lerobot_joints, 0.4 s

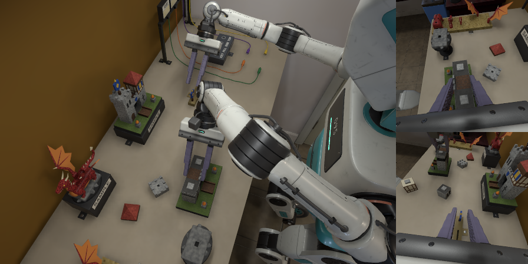R joints 67 38 -43 55 -79 94 -76, 591 -225 950, 4 72 -70, 100 -4 1, 29. L joints 121 -5 -134 80 -61 90 155, 466 128 948, -1 57 -82, 100 2 0, 44. Torso joints 336. Base. Camera 349 447 1715, 17 -51 -84, -95 -31 0
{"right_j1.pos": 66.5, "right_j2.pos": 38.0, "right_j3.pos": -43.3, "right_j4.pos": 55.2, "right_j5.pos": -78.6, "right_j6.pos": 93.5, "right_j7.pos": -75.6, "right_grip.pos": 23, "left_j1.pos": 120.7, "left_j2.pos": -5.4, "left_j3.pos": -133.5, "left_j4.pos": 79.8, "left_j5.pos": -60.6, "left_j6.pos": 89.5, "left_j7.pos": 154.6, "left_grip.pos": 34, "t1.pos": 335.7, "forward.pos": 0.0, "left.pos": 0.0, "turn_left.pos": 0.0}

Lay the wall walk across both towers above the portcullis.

{"right_j1.pos": 66.5, "right_j2.pos": 38.0, "right_j3.pos": -43.3, "right_j4.pos": 55.2, "right_j5.pos": -78.6, "right_j6.pos": 93.5, "right_j7.pos": -75.6, "right_grip.pos": 23, "left_j1.pos": 120.3, "left_j2.pos": -5.5, "left_j3.pos": -133.8, "left_j4.pos": 80.3, "left_j5.pos": -61.1, "left_j6.pos": 88.5, "left_j7.pos": 155.6, "left_grip.pos": 26, "t1.pos": 335.7, "forward.pos": 0.0, "left.pos": 0.0, "turn_left.pos": 0.0}
